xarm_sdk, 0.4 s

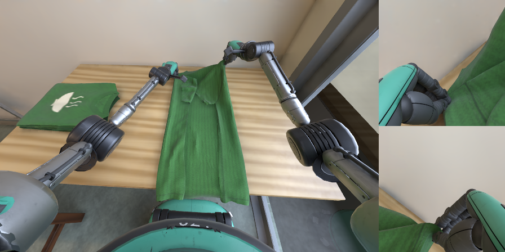R 783 -143 915, 41 18 -89, 88 17 44, 0, tips 15 38 124, 21 51 126, 3 50 126, -13 47 122, -28 49 109. L 796 120 814, 49 -4 -87, -86 14 -49, 0, tips 14 -51 121, 22 -53 126, 4 -46 125, -12 -47 122, -28 -49 109. Base. Head 3 46. Camera 149 4 1248, 57 4 -82, 5 -100 -1
right.set_servo_cartesian([783.2, -142.6, 915.5, 153.8, -5.2, 103.6])
right.set_gripper_position(0)
right.move_thumb(14.5, 37.8, 124.4)
right.move_index(21.5, 50.8, 125.8)
right.move_middle(2.8, 50.5, 125.7)
right.move_ring(-12.6, 47.1, 121.7)
right.move_little(-27.7, 48.9, 109.4)
left.set_servo_cartesian([796.3, 120.2, 814.4, -150.7, 1.9, -98.4])
left.set_gripper_position(0)
left.move_thumb(14.5, -50.7, 121.3)
left.move_index(21.8, -53.0, 126.0)
left.move_middle(3.9, -46.1, 124.8)
left.move_ring(-12.3, -47.2, 121.8)
left.move_little(-27.8, -49.3, 109.1)
base.move(0.0, 0.0, 0.0)
head.move(2.9, 45.7)

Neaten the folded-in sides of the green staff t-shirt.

right.set_servo_cartesian([802.5, -137.8, 916.9, 151.1, -5.2, 103.2])
right.move_thumb(21.3, 80.2, 99.3)
right.move_index(18.0, 24.4, 111.7)
right.move_middle(4.7, 38.1, 118.2)
right.move_little(-27.8, 48.8, 109.4)
left.set_servo_cartesian([810.5, 122.9, 811.9, -149.1, 1.8, -98.4])
left.move_thumb(20.4, -81.6, 101.1)
left.move_index(19.0, -29.1, 113.7)
left.move_middle(5.5, -35.0, 117.9)
left.move_ring(-12.3, -47.1, 121.8)
base.move(-0.2, 0.0, 0.0)
